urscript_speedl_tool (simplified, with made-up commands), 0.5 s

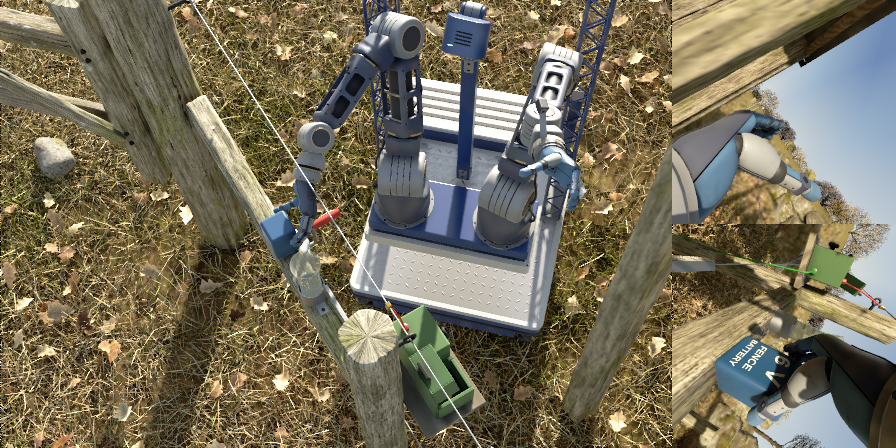R -290 1975 1009, -73 53 -44, 52 0 -86, 81, tips 13 -10 103, 18 89 104, 3 90 105, -11 90 102. L 247 1530 845, -54 -45 -71, -82 8 57, 81, tips 13 10 103, 18 -89 104, 3 -89 105, -11 -90 102. Camera 2888, -8 89 45, 100 9 0

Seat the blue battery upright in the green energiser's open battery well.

right: speedl(in_tool([-0.001, 0.000, 0.000, 0.00, 0.00, 0.00]), a=5)
right: rq_move(18)
right: set_thumb([0.000, 0.013, 0.002])
right: set_index([0.000, -0.016, 0.002])
right: set_middle([0.000, -0.015, 0.000])
right: set_ring([0.000, -0.015, 0.000])
left: speedl(in_tool([-0.001, 0.000, 0.000, 0.00, 0.00, 0.00]), a=5)
left: rq_move(0)
left: set_thumb([0.000, 0.000, 0.000])
left: set_index([0.000, 0.000, 0.000])
left: set_middle([0.000, 0.000, 0.000])
left: set_ring([0.000, 0.000, 0.000])
